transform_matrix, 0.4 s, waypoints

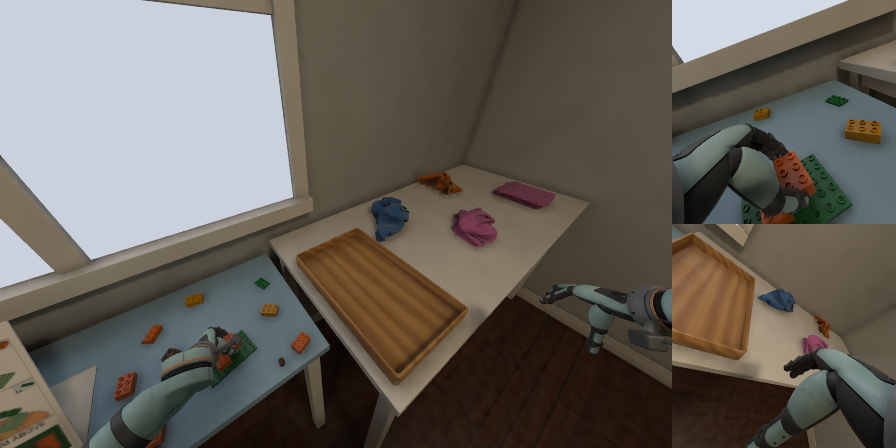R 379 -440 257, 0 0 -100, 100 0 0, 81, tips 13 -10 103, 18 89 104, 3 90 105. L 456 276 50, 33 -27 -90, -66 -75 -2, 41, tips 13 -12 104, 17 -65 105, 4 -66 105. Base. Head -1 28. Camera 148 -2 649, 82 -1 -58, -1 -100 0
right matrix: -0.002 1.000 0.001 0.379 1.000 0.002 0.002 -0.440 0.002 0.001 -1.000 0.257; gripper: 0.081; thumb: 0.013 -0.010 0.103; index: 0.018 0.089 0.104; middle: 0.003 0.090 0.105
left matrix: 0.669 -0.664 0.334 0.456 -0.605 -0.747 -0.275 0.276 0.432 -0.019 -0.902 0.050; gripper: 0.041; thumb: 0.013 -0.012 0.104; index: 0.017 -0.065 0.105; middle: 0.004 -0.066 0.105
base: 0.000 0.000 0.000
head: -0.014 0.491

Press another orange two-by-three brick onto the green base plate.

right matrix: -0.001 1.000 -0.001 0.378 1.000 0.001 0.001 -0.440 0.001 -0.001 -1.000 0.257
left matrix: 0.663 -0.661 0.350 0.454 -0.599 -0.750 -0.281 0.277 0.448 -0.023 -0.894 0.030; gripper: 0.027; thumb: 0.016 -0.044 0.095; index: 0.017 -0.043 0.099; middle: 0.004 -0.055 0.102
